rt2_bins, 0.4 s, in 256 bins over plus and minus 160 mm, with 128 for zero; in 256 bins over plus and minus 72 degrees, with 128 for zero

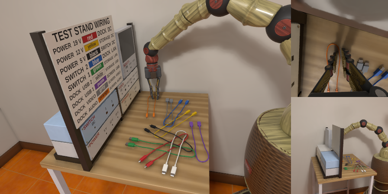R 611 -391 21, 0 5 -100, -99 -13 -1, 14. Base. Camera 515 573 549, 14 -87 -48, -99 -10 -10

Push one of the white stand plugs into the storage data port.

0 128 128 128 128 128 128 255 128 128 128
